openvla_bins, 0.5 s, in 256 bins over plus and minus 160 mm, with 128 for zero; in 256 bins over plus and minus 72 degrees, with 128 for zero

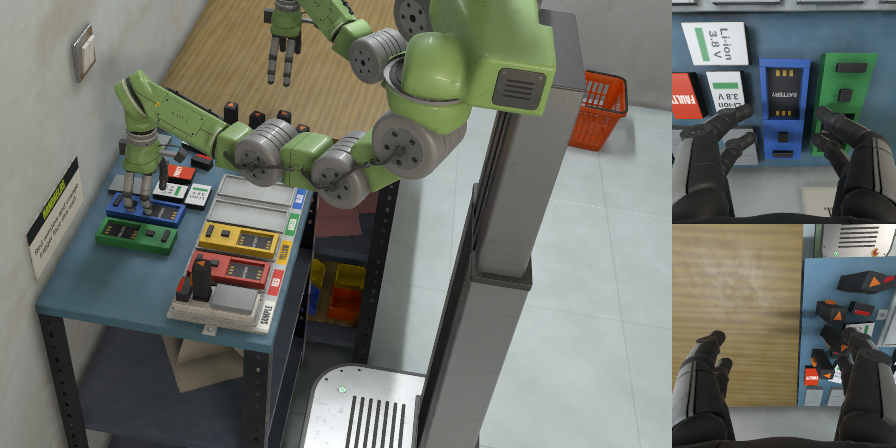R -122 -382 1988, -9 74 67, -14 66 -74, 126, tips 18 -74 147, 18 74 147, -18 74 147, -18 -74 147. L -398 -60 1759, -9 74 67, -18 65 -74, 68, tips 18 42 146, 18 -42 146, -18 -42 146, -18 42 146. Base. Camera 1226, 9 -74 -67

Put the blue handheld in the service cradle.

128 128 128 128 128 128 255 128 128 128 128 128 128 128 128 128 128 128 128 126 143 143 128 128 128 139 128 128 128 128 128 128 128 128 128 128 128 128 128 128 128
